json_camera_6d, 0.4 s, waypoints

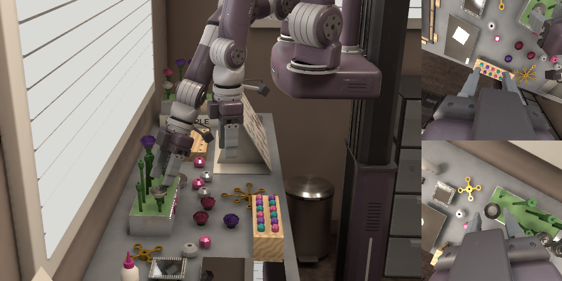R -124 93 1410, -33 94 10, -58 -28 76, 51. L 40 17 1292, 1 93 36, -20 -35 91, 51. Base. Camera 741, 0 -94 -35
{"right": {"position": [-0.124, 0.093, 1.410], "rotation": [-0.745, -0.198, -0.637, -0.578, -0.284, 0.765], "gripper": 0.051}, "left": {"position": [0.040, 0.017, 1.292], "rotation": [-0.979, 0.081, -0.188, -0.205, -0.351, 0.914], "gripper": 0.051}, "base": [0.000, 0.000, 0.000]}

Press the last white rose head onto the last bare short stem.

{"right": {"position": [-0.122, -0.042, 1.365], "rotation": [-0.748, -0.191, -0.636, -0.577, -0.286, 0.765], "gripper": 0.051}, "left": {"position": [0.040, 0.017, 1.292], "rotation": [-0.979, 0.081, -0.188, -0.205, -0.351, 0.914], "gripper": 0.051}, "base": [0.000, 0.000, 0.000]}
